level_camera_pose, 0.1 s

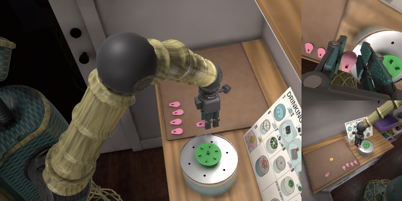R 62 970 745, -1 100 0, 19 0 -98, 31. Base. Camera 1142, -12 74 66, 99 16 0
R516742436499600500519500402031 B500500500

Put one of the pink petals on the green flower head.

R521742424500600499521500402000
